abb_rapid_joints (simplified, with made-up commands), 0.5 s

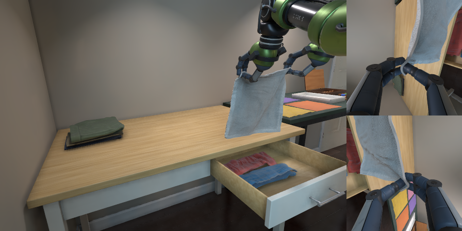R joints -23 -26 138 -2 -93 17, 423 -111 1136, 84 12 -53, 53 0 85, 0, tips 0 -5 142, 12 6 144, -12 7 145. L joints -23 -25 138 -2 -94 17, 424 121 1135, 84 -12 -53, -53 0 -85, 0, tips 0 5 141, 12 -7 144, -12 -7 144. Torso joints 833. Base. Camera -131 624 1184, 89 -37 -26, -39 -92 -5
T_ROB_R: MoveAbsJ [-22.7,-25.6,137.6,-1.9,-93.3,16.8], v10, fine, tool0;
T_ROB_R: g_MoveTo 0.0;
T_ROB_R: Set_thumb [0.0,-4.5,141.7];
T_ROB_R: Set_index [11.5,6.3,144.2];
T_ROB_R: Set_middle [-11.5,7.2,144.8];
T_ROB_L: MoveAbsJ [-22.6,-25.3,137.5,-2.1,-93.7,16.8], v10, fine, tool0;
T_ROB_L: g_MoveTo 0.0;
T_ROB_L: Set_thumb [0.0,5.3,141.3];
T_ROB_L: Set_index [11.5,-6.7,144.2];
T_ROB_L: Set_middle [-11.5,-6.9,144.0];
Set_torso [832.6];
Set_base [0.0,0.0,0.0];

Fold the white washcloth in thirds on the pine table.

T_ROB_R: MoveAbsJ [-22.4,-25.7,137.8,-1.6,-93.4,16.6], v20, fine, tool0;
T_ROB_R: Set_thumb [0.0,13.1,131.2];
T_ROB_R: Set_index [11.5,-8.1,137.1];
T_ROB_R: Set_middle [-11.5,-8.4,136.8];
T_ROB_L: MoveAbsJ [-22.7,-25.4,137.6,-2.1,-93.7,16.9], v20, fine, tool0;
T_ROB_L: Set_thumb [0.0,-11.3,132.0];
T_ROB_L: Set_index [11.5,7.5,137.0];
T_ROB_L: Set_middle [-11.5,7.1,137.4];
Set_base [-1.2,-1.5,0.0];
